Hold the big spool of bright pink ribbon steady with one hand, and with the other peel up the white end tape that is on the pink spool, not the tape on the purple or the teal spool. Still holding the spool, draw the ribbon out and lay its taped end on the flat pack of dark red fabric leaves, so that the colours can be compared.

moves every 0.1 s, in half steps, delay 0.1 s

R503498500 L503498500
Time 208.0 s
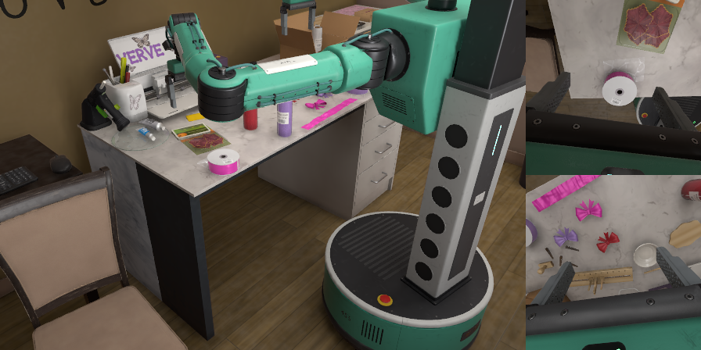C533 R534607652501600500418501443110e623564677 L449631557500600500582500557110e481590470

L506500498500494500500
L510502496500482500500
L519506491498464501500
L526510488498444501500
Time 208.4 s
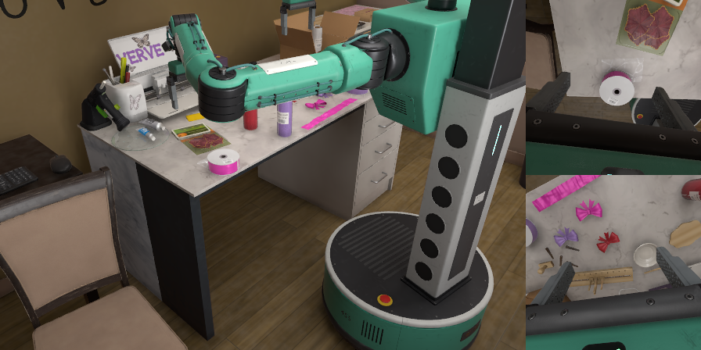C533 R534607652501600500418501443110e623564677 L450632557500600500577500564110e481590469

L531514484500430500500
L535514483500424500500
L538514483500422500500
L537512484500422500500
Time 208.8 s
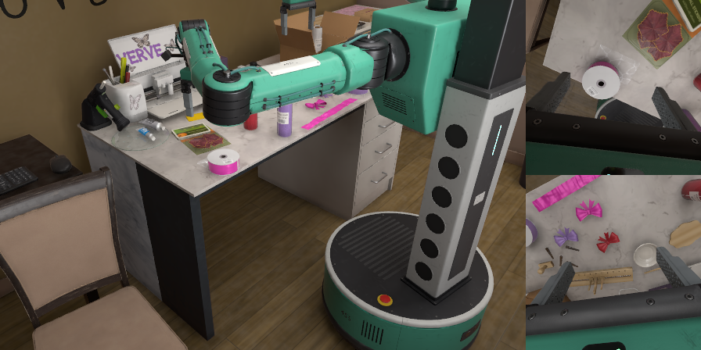C533 R534607652501600500418501443110e623564677 L455635554500600500542500591110e484591465

L537514484500420500500
L535516483500420500500
L535520483501422502500
L535524483500422500500
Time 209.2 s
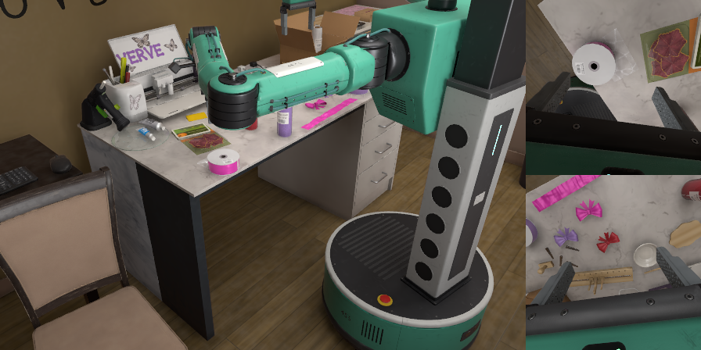C533 R534607652501600500418501443110e623564677 L463639550500600500478500598110e487591461

Re496502498 L537530484500422500500e514506483
L535534485500426500500
L528530489501440502500
L521522490500458500500
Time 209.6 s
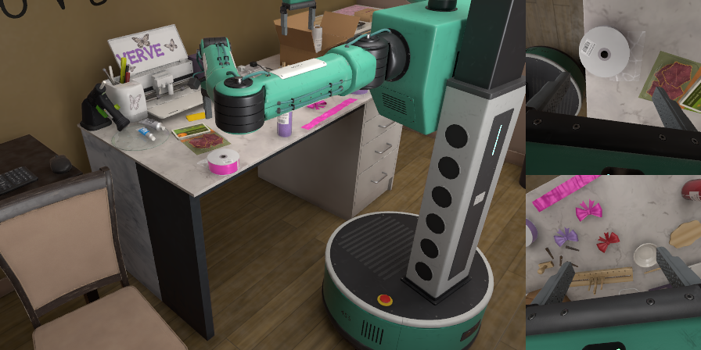C533 R534607652501600500418501443110e622564677 L470646547500600500431500572110e490591456

L512512495500476500500
L506504498500490500500
hold
hold
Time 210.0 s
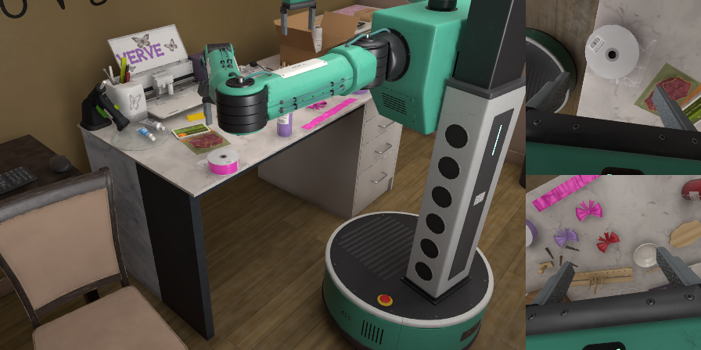C533 R534607652501600500418501443110e622564677 L472649546500600500420500560110e492591455

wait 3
L503494500
hold
hold
L503500497
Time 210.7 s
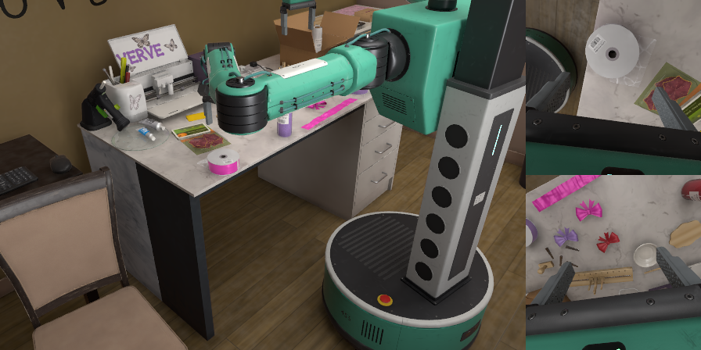C533 R534607652501600500418501443110e622564677 L472648546500600500420500561110e492591455

L502508496
L499520493
L497540487
L496556480
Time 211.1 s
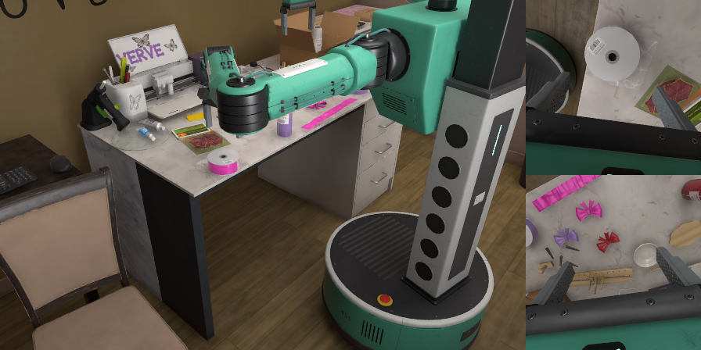C533 R534607652501600500418501443110e622564677 L472652545500600500421500561110e492591454

L494564478
L493562480
L495548485
L498530491
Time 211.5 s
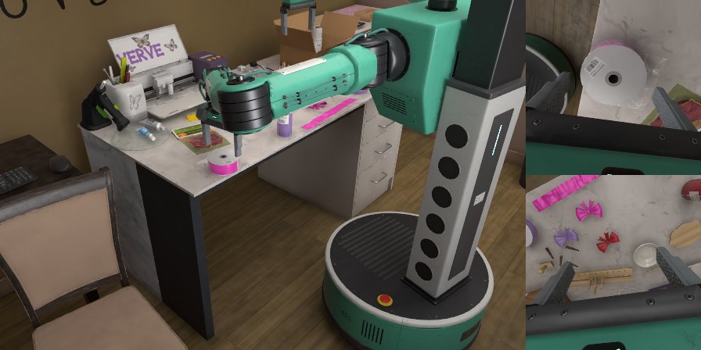C533 R534607652501600500418501443110e623564677 L470665541500600500420500561110e493590453

L502512496e498506501
Le497506500
hold
L502498499
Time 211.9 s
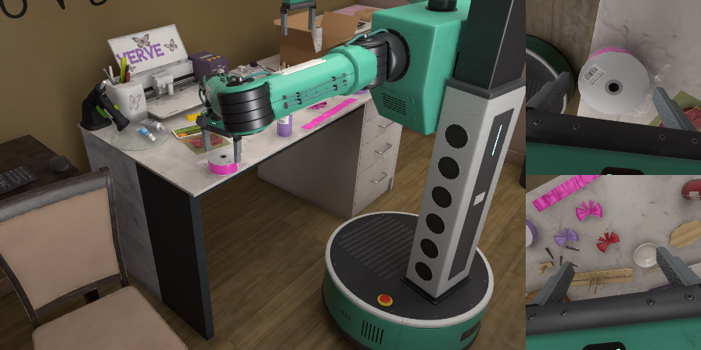C533 R534607652501600500418501443110e623564677 L470668540500600500421500561110e494590453

hold
hold
hold
L503498503
L504502505
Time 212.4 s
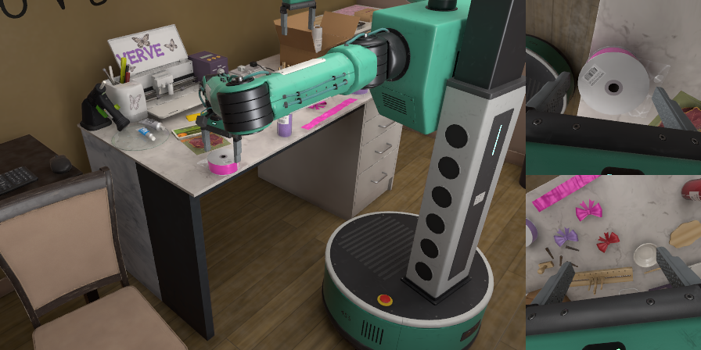C533 R534607652501600500418501443110e622564677 L470668540500600500420500561110e494590453

L504508505502500499500
L503514503
L501512502500500500500
L503510500
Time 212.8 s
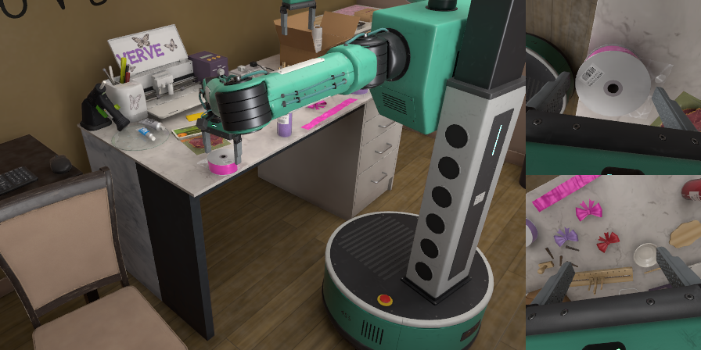C533 R534607652501600500418501443110e622564677 L470671541501600500420500561110e493590454

hold
hold
hold
L503498500500500500460
L503498500500500500460
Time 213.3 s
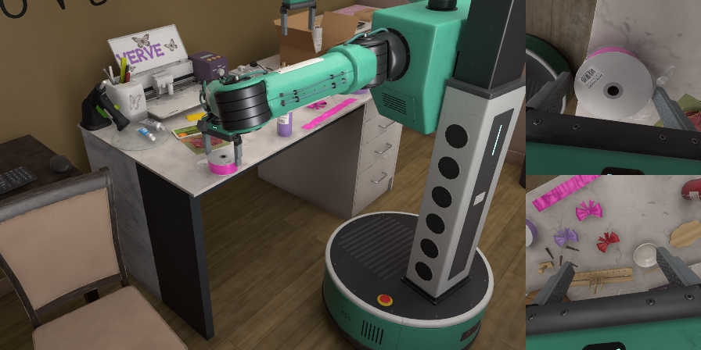C533 R534607652501600500418501443110e622564677 L470672541500600500420500561110e492590454

L502498499500500500460
L502498499500500500490
L502498499500500500490
L503498500500500500490
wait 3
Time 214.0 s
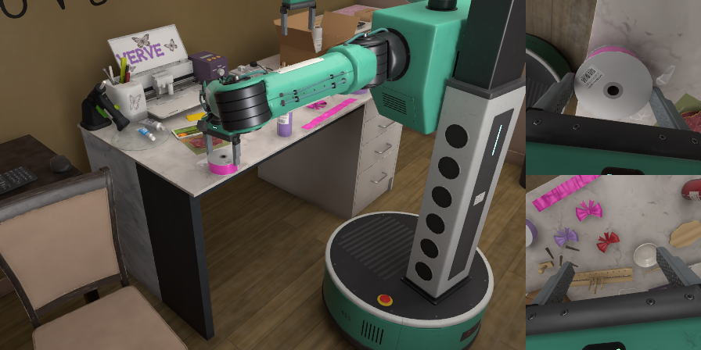C533 R534607652501600500418501443110e622564677 L470672541501600500420500561098e492590454

hold
L502492499
L502484499
L503472500500502503500
L507462505500510503500
L513458512500530500500
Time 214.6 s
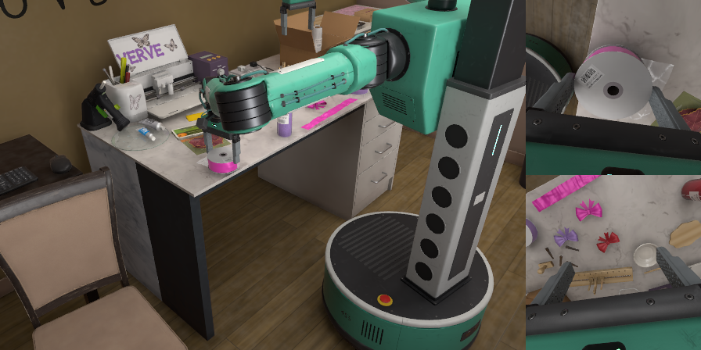C533 R534607652501600500418501443110e622564677 L470669541500600500421500561098e493590454

L518462521500550500500
L528476529500570500500
L533490535500584500500
L534496536500590500500
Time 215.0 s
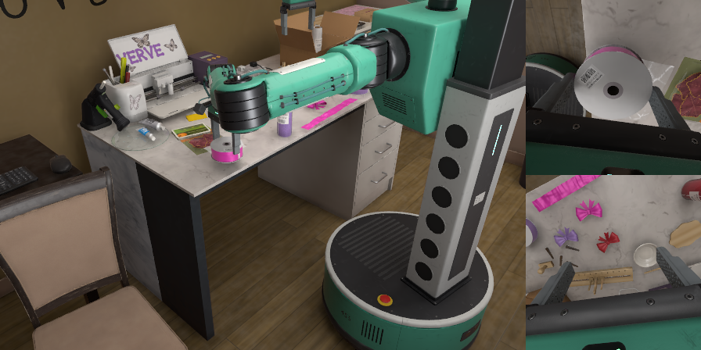C533 R534607652501600500418501443110e623564677 L474662545500600500446500584098e491590455

L536496535500592500500
L536496535502592499500
L536496535502592499500
L534498536500592500500
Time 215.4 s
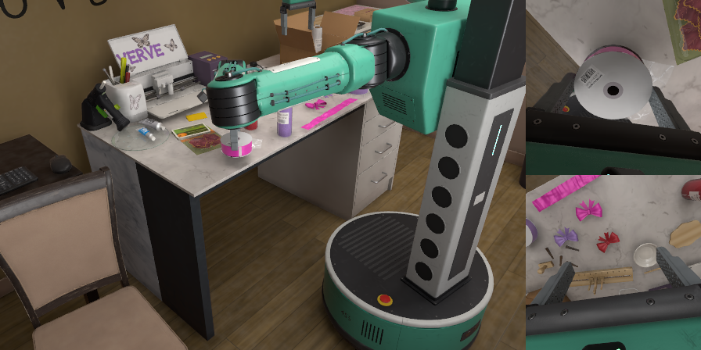C533 R534607652501600500418501443110e622564677 L480662552500600500501500600098e487591461

L534498536500590500500
L534500536500590500500
L534504534500586500500
L529516528500572500500
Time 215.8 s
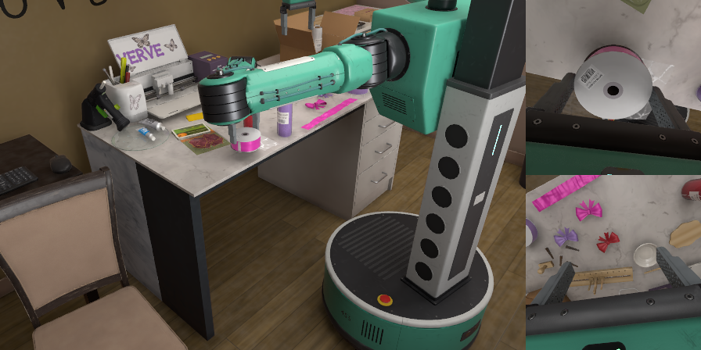C533 R534607652501600500418501443110e622564677 L487662560500600500563500578098e481592469

Re496502498 L521526521500554500500e482504534
L512532511500530500500
L505530503500512500500
L504524499
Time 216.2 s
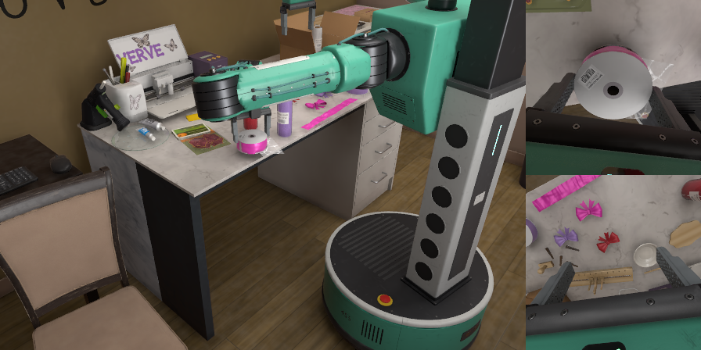C533 R534607652501600500418501443110e622564677 L492668566500600500592500538098e478594475

L503512500501500502512
L503504500
L502498499500500500500
hold
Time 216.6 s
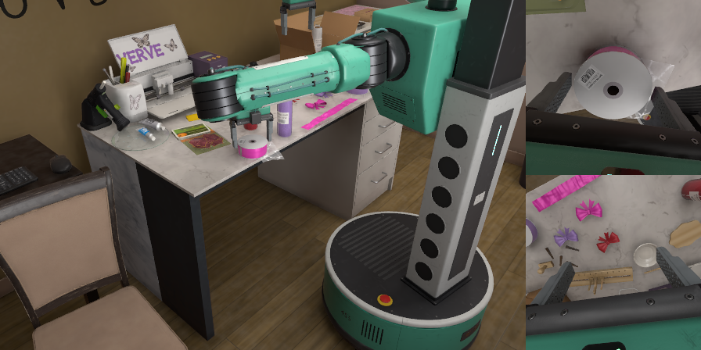C533 R534607652501600500418501443110e622564677 L492672566500600500593500537110e477594476

hold
hold
R498500489500508503500 L502486499500498500500
R492504472500518506500 L500472497502494499500
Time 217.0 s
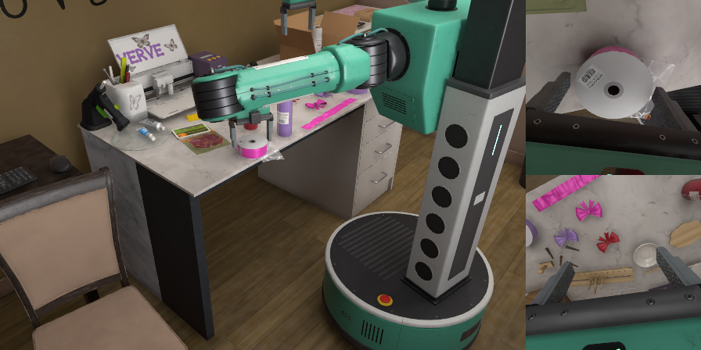C533 R534607652501600500418501443110e622564677 L492671566500600500593500537110e477594476

R483508453498532510500 L496458495505482493500
R475512437498546513500 L491452492506470489500
R470516428496554514500 L486456491508458485500
R466520424496556517460 L482464489510452481460
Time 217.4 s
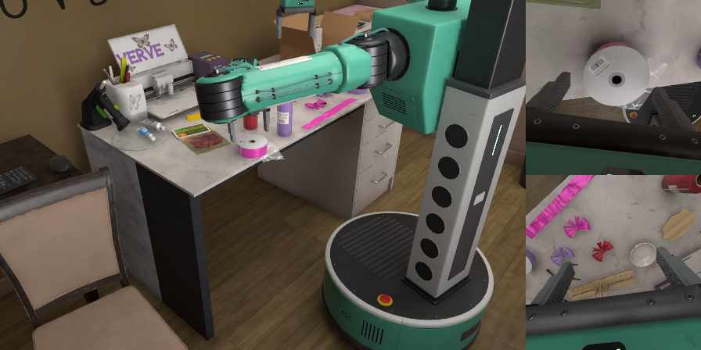C533 R529610641494600500406494467110e620564675 L490663564506600504586493551110e480593471

R466522424493556519460 L481470487509448477460
R466522421492556518460 L483472486507448475460
R466524424489556518478 L484476488505448475461
R466526424487556519500 L484478488503450473500
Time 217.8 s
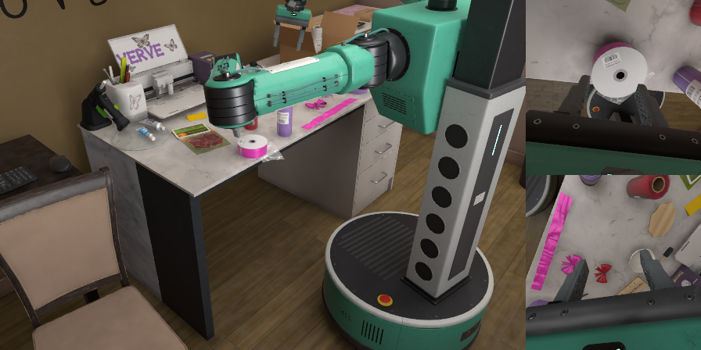C533 R521615625481598500402481508065e614564671 L486657562519597515558477578051e486591462

R464530422486556520500 L483482486502450472500
R464534422486556520500 L484486485501450470500
R462538422484554522500e477508483 L484492485497452469500e516504481
R462542422481552524500e457516466 L485496486495452467500
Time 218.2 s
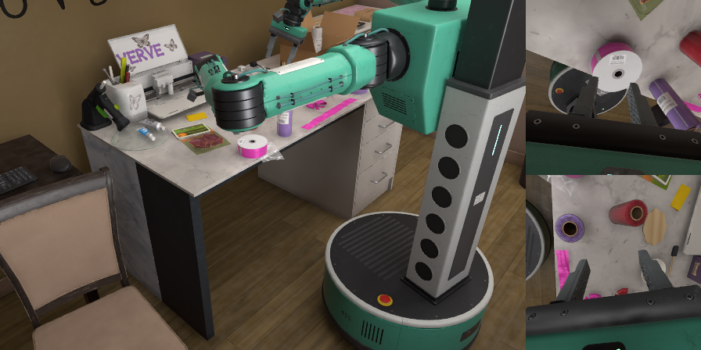C533 R513622609468595502417471548065e606565666 L482654559532591525520467592040e490590457

R462548422478550524500 L487500488495454467500
R463554421476550524500 L487506485494454466500
R462558422474548525500 L487510485491456465500
R462564422473544526500 L487516485490458464500
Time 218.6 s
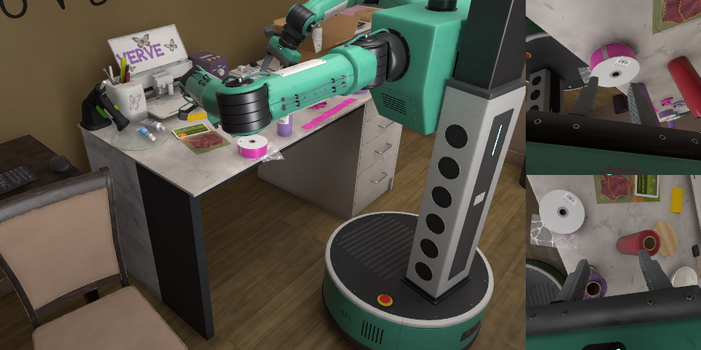C533 R505633592452588502446469578065e597570658 L479655556544583535479471594040e493591454

R461570425470540526500 L488522486489458462500
R463574429467536526500 L490530488487460461500
R466572437468530525500 L493538492488466465500
R471568445470524523500 L499550496489474472500
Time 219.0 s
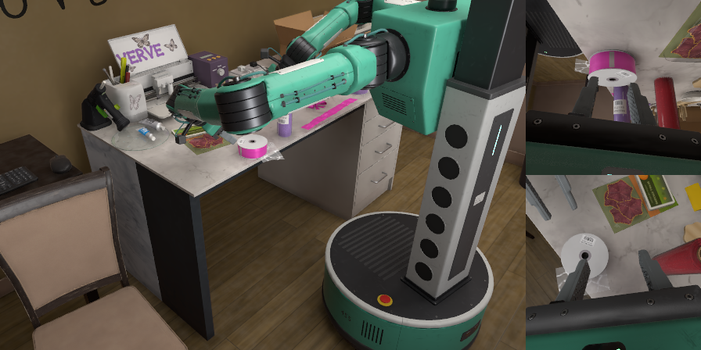C533 R496648576437578499475481595065e588585650 L476661553555572543447490584040e493590454

R476562454473520518500 L510558502493484482500
R480554465478514514500 L515560508498492491500
R486538472484508512500 L515546508
R493522485489506509500 L511528506
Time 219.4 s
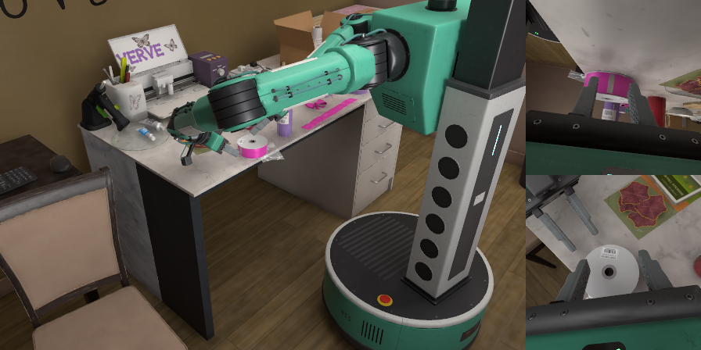C533 R491661567428569494489497599065e585604644 L477673554558567546438500578040e489591458

R499508493 L507512502
hold
hold
hold
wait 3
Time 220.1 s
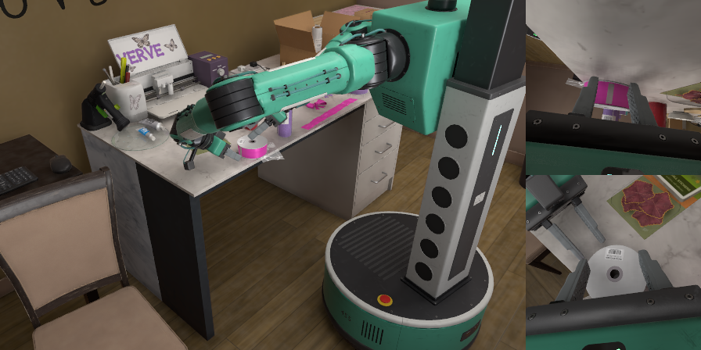C533 R490663565426567493491500600065e585609643 L478676554558567547438500578040e488591460

R504496502
hold
hold
R502498499
R502500499500500500460
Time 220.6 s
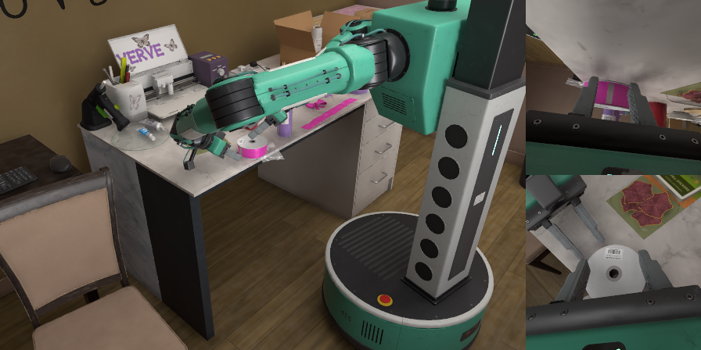C533 R490663566426567493491500600065e585609644 L478676554558567547438500578040e488591460

R503506497500500500460
R505514496500500500460
R505518496500500500478
R505518496
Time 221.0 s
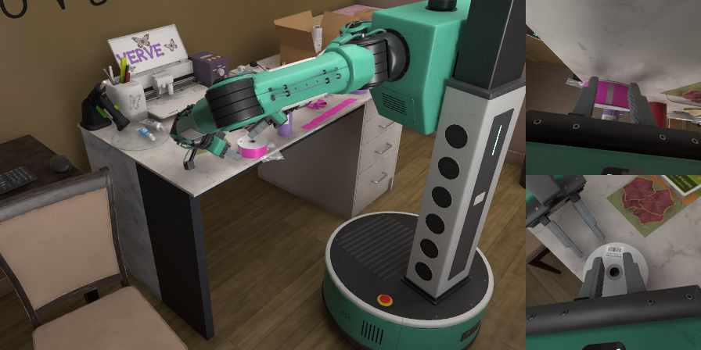C533 R491665565426567493491500600016e585610643 L478676554558567547438500578040e488591460

R503514497
R503512497
hold
hold
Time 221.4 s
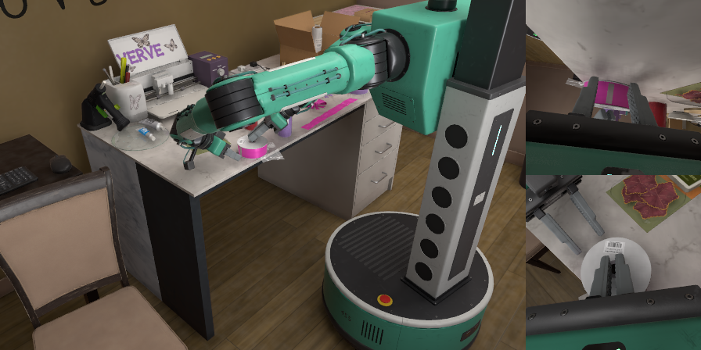C533 R491669565426567493491500600006e585613642 L478676554558567547438500578040e488591460

hold
R503500500
hold
R503500500
R502500499
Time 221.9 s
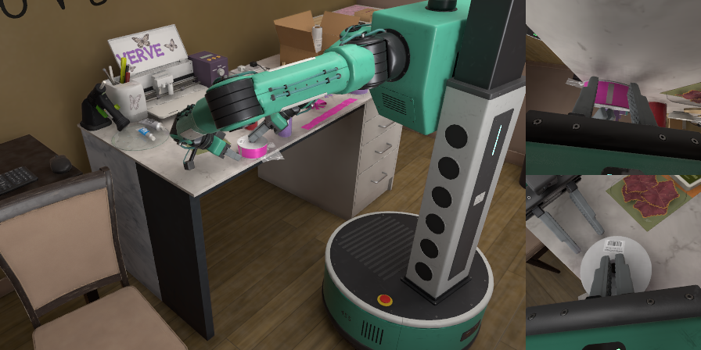C533 R491669565426567493491500600006e585613642 L478676554558567547438500578040e488591460

hold
R502500499
R503500500
hold
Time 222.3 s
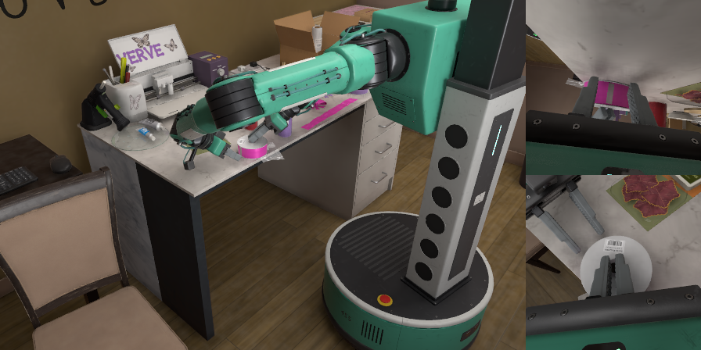C533 R491669564426567493491500600006e585613642 L478676554558567547438500578040e488591460

hold
hold
R503500500
hold
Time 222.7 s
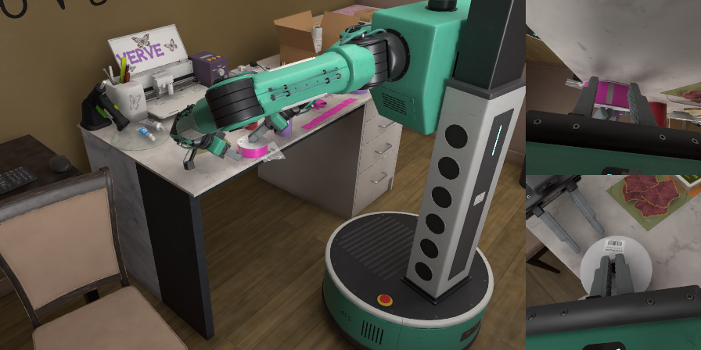C533 R491669564426567493491500600006e585613642 L478676554558567547438500578040e488591460

hold
L501498502500500500494
L504498502
L508498503500498500494
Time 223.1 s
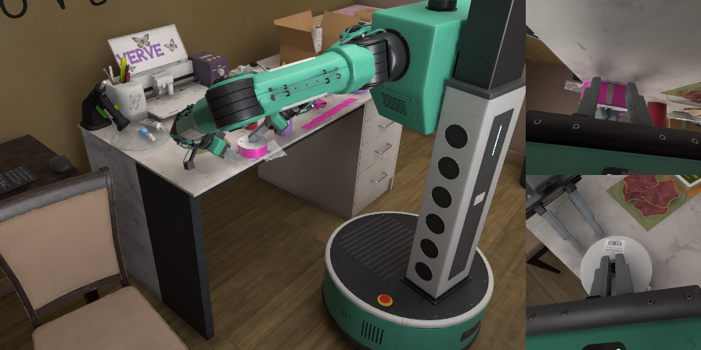C533 R491669564426567493491500600006e585613642 L478676555558567546438500578034e488591460

L511496504500496500500
L512496505500494500494
L511498506
L511498506500496500500
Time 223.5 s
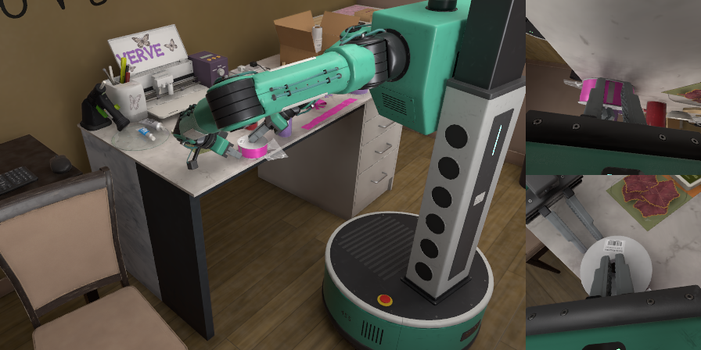C533 R491669564426567493491500600006e585613642 L480676556557567548435500576022e488591459

L511498506
L510498505
L510498505
L510498505500500500497
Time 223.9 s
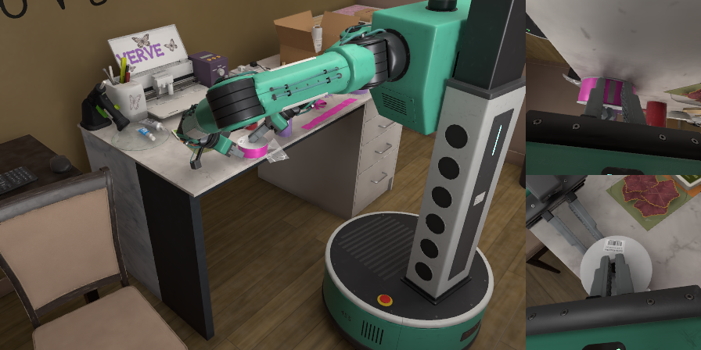C533 R491669565426567493491500600006e585613642 L482676557556567549434500575022e488591459

L510498505
L500498500
L499496498
R500500497
